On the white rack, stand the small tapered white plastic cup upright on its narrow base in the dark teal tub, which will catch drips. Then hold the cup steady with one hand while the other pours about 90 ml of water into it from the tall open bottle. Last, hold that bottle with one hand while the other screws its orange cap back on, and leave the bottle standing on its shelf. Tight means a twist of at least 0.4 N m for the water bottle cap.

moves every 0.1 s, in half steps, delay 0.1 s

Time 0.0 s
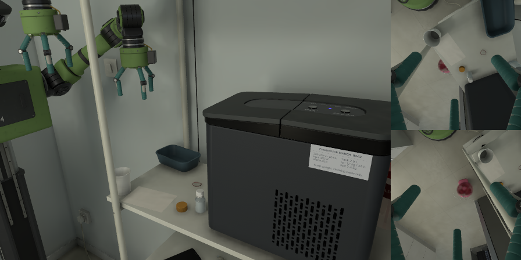C521 R406530443500600500555500583102e341491425 L455557474500600500556500583102e427512537

hold
R500504500 L500504500
R500514500e500514500 L500514500e500514500
R500528500e500530500 L500528500e500530500
R500544500e500544500 L500544500e500544500
R502556500e500550498 L500556498e502552500
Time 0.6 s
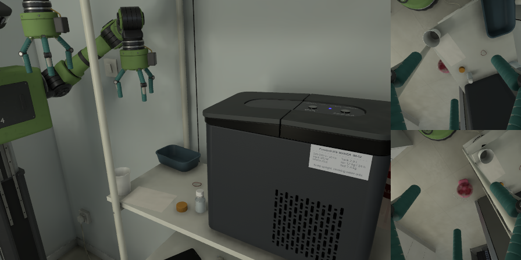C521 R406533443500600500555500583102e341495425 L455560474500600500556500583102e427516537

R502562500e498552496 L500562500e502554502
R500560500e498552496 L500562500e502554502
R498554500e498550498 L500554500e502552502
R498548500e500548500 L500548500e500550500
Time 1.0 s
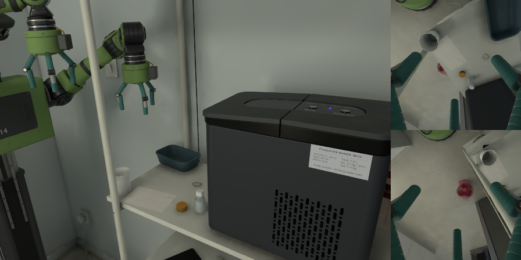C521 R406544443500600500555500583102e341504424 L455571474500600500556500583102e428526538

R500546500e500548502 L500546500e500548500
R500546500e500548502 L500546500e500548500
R500546500e502550500 L500546500e500548500
R500548500e500550500 L500548500e500548500
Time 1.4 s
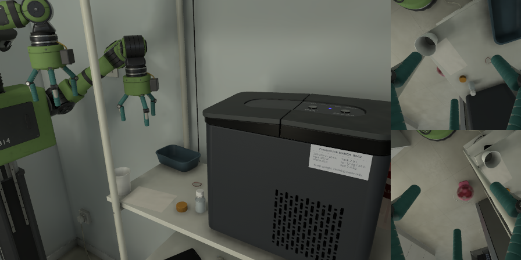C521 R406553443500600500555500583102e341513424 L455579474500600500556500583102e428535538

R500548500e500550500 L500548500e500548500
R500550500e500550500 L500550500e500548500
R500548500e500550502 L500548500e500548500
R500540500e502550504 L500540500e498546498
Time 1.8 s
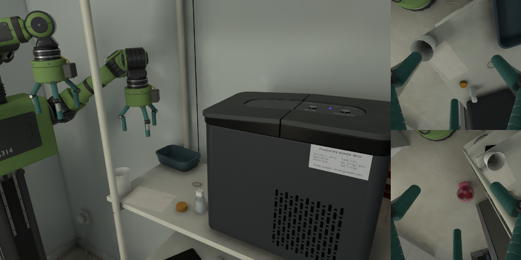C521 R406562443500600500555500583102e341522424 L455588474500600500556500583102e427544538

R500528500e501540506 L500526500e496536498
hold
hold
hold
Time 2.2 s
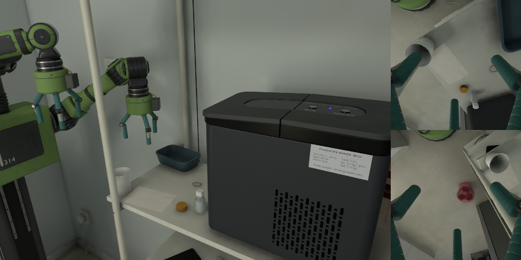C521 R406566443500600500555500583102e341527425 L455592474500600500556500583102e427548537

L500502500
hold
hold
L508498501500498496500
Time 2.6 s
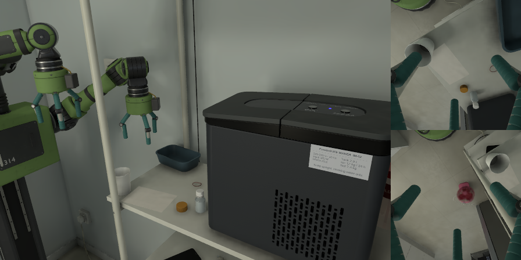C521 R406566443500600500555500583102e341527425 L455593474500600500556500583102e427548537

R500500500 L516496499499496492500
L532490497497494484500
L547488496498492478500
L561484495497488470500
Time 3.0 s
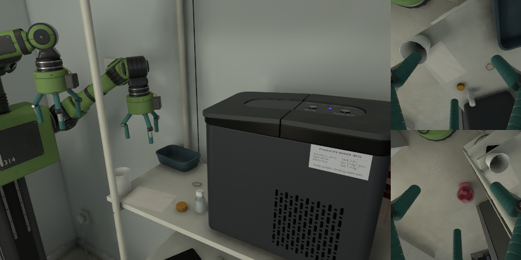C521 R406566443500600500555500583102e341527425 L459591474506600499554497584102e427548537

L571482494495486465500
L575482493493486461500
L577484493493486461500e492490497
L577486493491486461500
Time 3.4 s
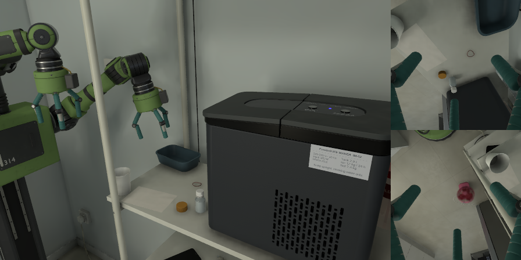C521 R406566443500600500555500583102e341527425 L471588473527596498545489589102e426546536

L577488495491486461500
L577492495489486461500
L577496495489486461500
L577502495489486461500
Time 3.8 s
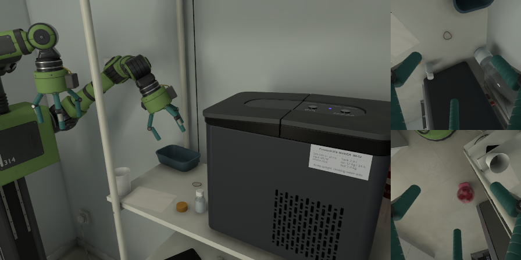C521 R406566443500600500555500583102e341527425 L485586472549587497534485593102e426546536

L575506493487488461500e516522503
L575510493487488461500
L575514493485490461500
L575516495485490461500e522536502
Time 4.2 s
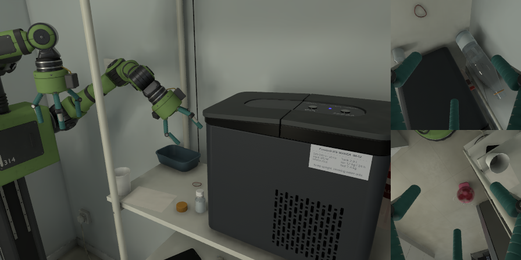C521 R406566443500600500555500583102e341527425 L499587471569572496522485596102e428550536

L575520495485490461500e524542498
L575526495485492463500e528554497
L575528493485492463500e525554494
L575530493483494462500
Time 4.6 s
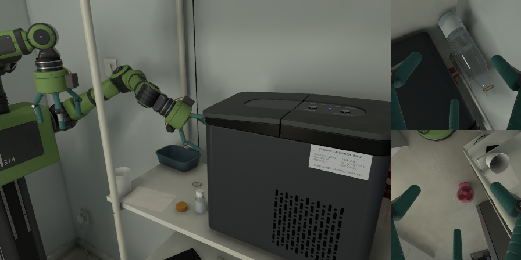C521 R406566443500600500555500583102e341527425 L512591470584554495513489599102e433559535

L573530494483494460500
L567530496485494465500
L557528495487496469500
L543522496488498477500e514544483
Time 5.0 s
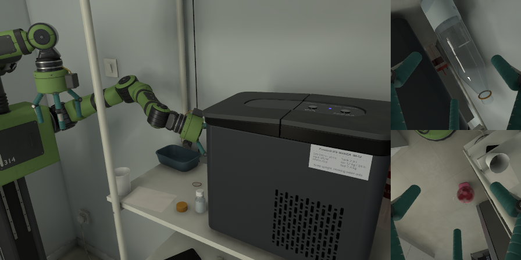C521 R406566443500600500555500583102e341527425 L525596470594533495507496600102e436567531

L528516497491498483500e511540489
L516508499
hold
hold
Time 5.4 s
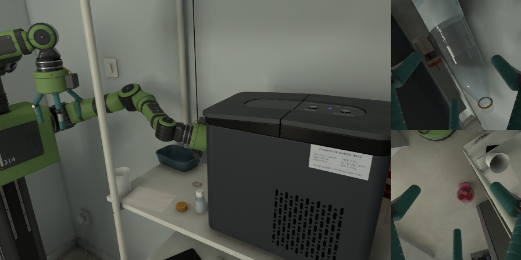C521 R406566443500600500555500583102e341527425 L530599469597524494506500600102e438573530

hold
L504504500
L510508501
L518512500
L526514498
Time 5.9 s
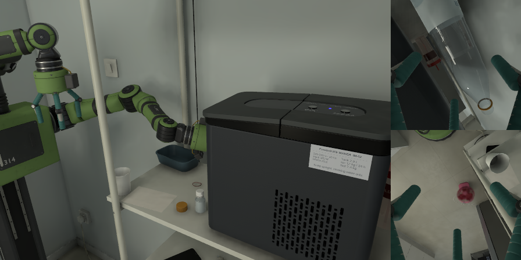C521 R406566443500600500555500583102e341527425 L531600469597524494506500600102e438574529

L532516497
L537516495
L537516495
L538514497
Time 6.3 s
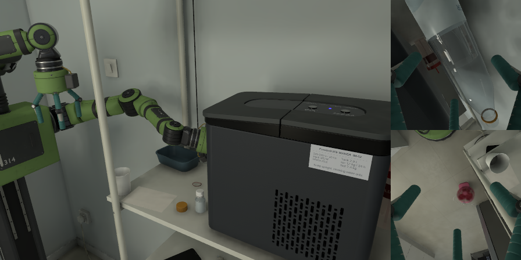C521 R406566443500600500555500583102e341527425 L537602469597524494506500600102e438577524

L534512497
L530510499
L522506498
L514504499500500498476
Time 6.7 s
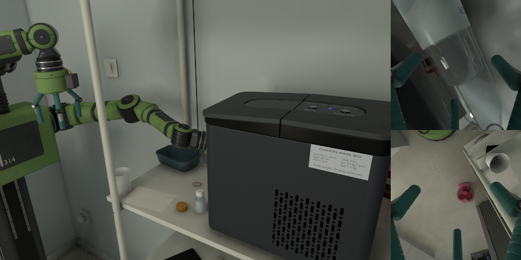C521 R406566443500600500555500583102e341527425 L543605468597524494506500600102e438582518

L508500501
L504500502
hold
L500502502
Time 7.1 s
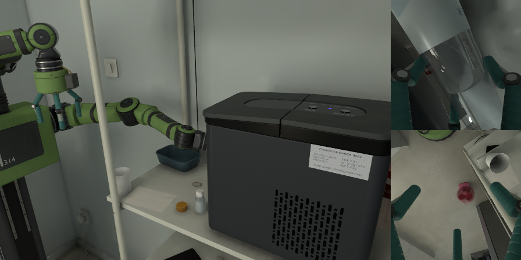C521 R406566443500600500555500583102e341527425 L545605468597523494506500600082e437582517

hold
L500502500500500502494
hold
hold
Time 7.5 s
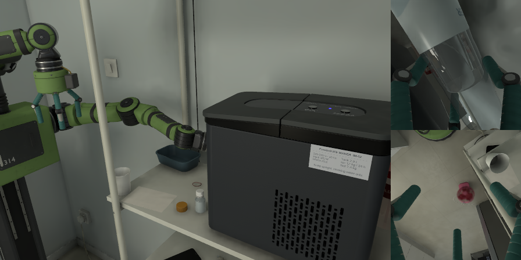C521 R406566443500600500555500583102e341527425 L545605468597523494506500600082e437582517

L500502500500500500500
hold
hold
hold
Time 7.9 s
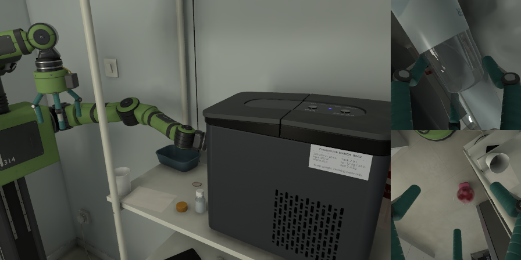C521 R406566443500600500555500583102e341527425 L545605468597523494506500600082e437582517

hold
R500498500502504498500 L500496500
R500496500506508497500 L500490500
R500490502511514493500 L498474502
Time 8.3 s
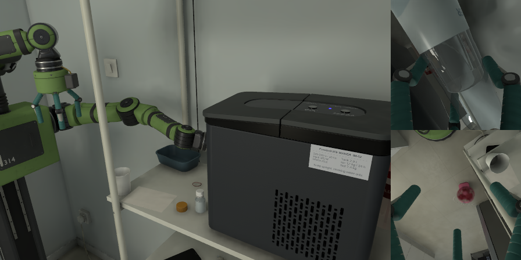C521 R406566443501600501556499583102e340527424 L545605468597523494506500600082e437582518

R498486502515518491500 L492458501
R496480504521524488500 L486438501
R494478503525528486500 L480426500e494454518
R494478501527530486500 L474418504e494444522
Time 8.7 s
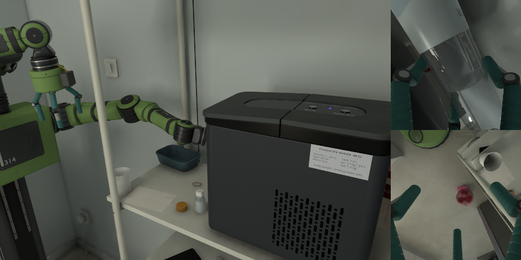C521 R406564444507599510566488574102e336526420 L544598469597524494506500600082e437577520

R494478501529530489500 L465414505500498500500e494444526
R496476502529530489500 L453418506500496500500e491446531
R496476504531530491500e468508457 L439420509500492500500
R496476504531530491500e470512455 L423426509500488500500
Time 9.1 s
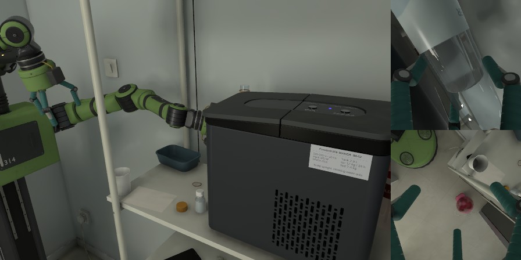C521 R406560444518595526577470557102e329526414 L537583469597524496504500600082e436567526

R496476502533530493500e468512457 L409430512500486500500
R496476500533528493500e465510465 L399436511500486500500
R496476502535528495500 L390438512500486498500
R496476504535526495500 L387440510500488500500
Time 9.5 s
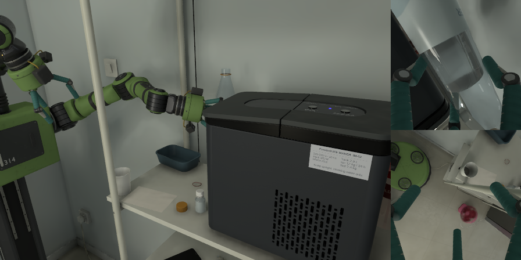C521 R405555444528587540584458535102e324528407 L521571471597524503497500600082e432557532

R496476504534526497500 L385440506500492500500
R494476501536526497500 L387440502
R494476501536524499500 L386442500500500500500e472454520
R496476502536522499500 L386442496500506498500e470454519
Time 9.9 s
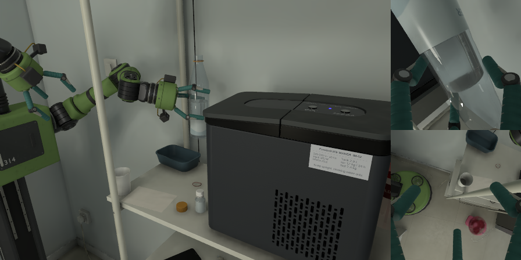C521 R405551445537576553587451510102e318531401 L500561472597524507493500600082e428550536

R496474502538522501500 L384444492500510500500e470456519
R496474502538522501500 L385446488500514500500e470462519
R496474502540520502500 L385446486500518500500e470464519
R496476500540518502500 L383446480500524500500e470468521
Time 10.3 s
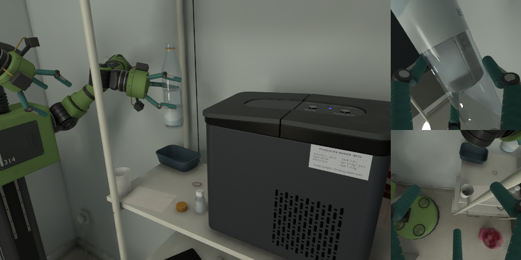C521 R404547445544563564587453487102e313533397 L480551470597524501499500600082e423542540

R496474500540518504500 L384446478500528500500e470468521
R494476501540516506500 L384448474500532500500e472472522
R494474501540516506500 L384450474500534500500e472474520
R496474502542514506500 L384452472500538500500e474476518
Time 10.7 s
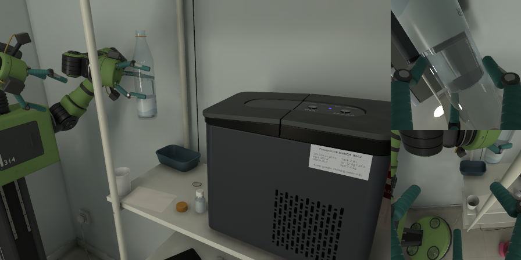C521 R403542445550547572586461466102e308537392 L459542466596524484517500599082e417537544

R496474500542512506500 L384452468500540500500e474478516
R496476500542510506500 L387452466500542500500e477480514
R494476499542510506500 L389454466500542500500e477484512
R494474499544508506500 L391454466500542500500e479486510
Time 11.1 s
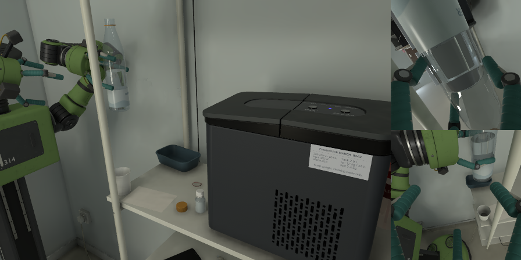C521 R403538445554530578584475451102e305541388 L439534461589524461540500592082e413533547

R494474501541506508500 L396456469500542500500e483488507
R496476502539504508500 L408462470500538500500e488490503
R498480500534504505500 L424468475498532500500e490492501
R498486500526502504500 L443478481498522500500
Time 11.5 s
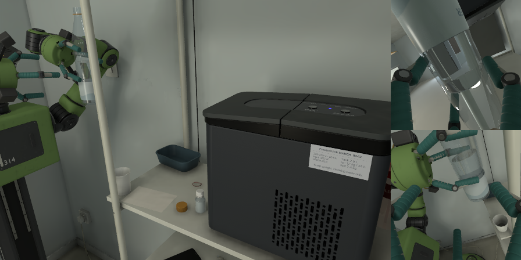C521 R402533445556514581583491444102e304545385 L423528456579524443559500581082e411532547

R498488500518502502500 L461484488500516500500
R498494500 L478490494
hold
hold
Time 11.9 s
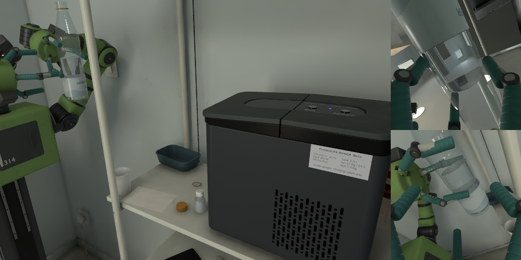C521 R402531445557505582582500442102e303548383 L415524453572524434568500574082e409531547

hold
R503500506
R509500515 L500500500
R517500530
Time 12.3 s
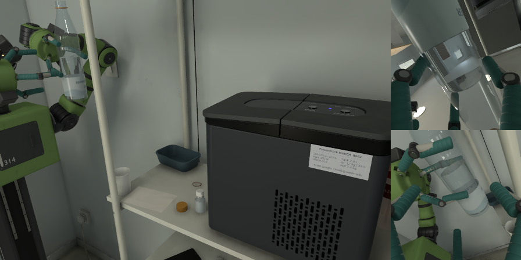C521 R402531446557504582582500442102e304548384 L415524453571524434568500573082e409531547

R525502538e527482512
R530502547
R532502549
R530502547
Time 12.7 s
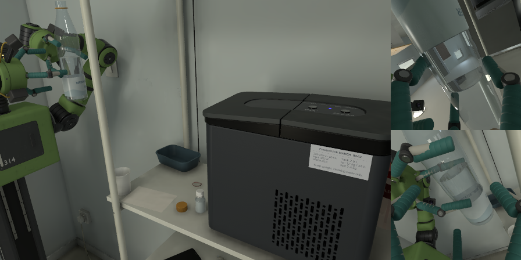C521 R406531453557505582582500443102e309544386 L415524453571524434568500574082e409531547

R528502543
R525502536
R521502530
R516500522
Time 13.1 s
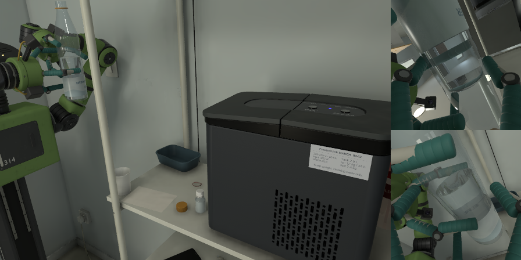C521 R411532460557505582582500443102e316543388 L415524453571524434568500574082e409531547

R511500515500500500476
R507500507
hold
hold
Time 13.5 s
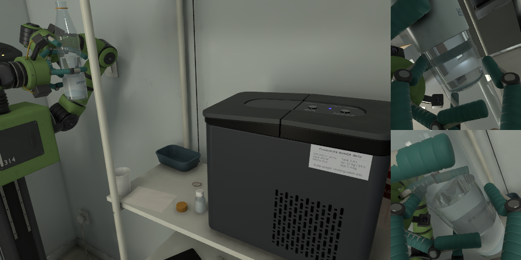C521 R414532462558504582582500442083e317542389 L415524453572524434568500574082e409531547

R500500504500500500500
R500500504500500500494
hold
hold
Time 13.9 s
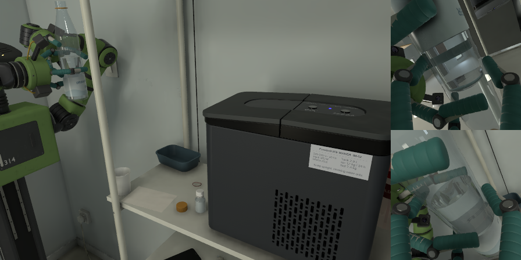C521 R414532462558504582582501442082e318542389 L415524453571524434568500574082e410531547

L498500498498500500520
hold
hold
hold
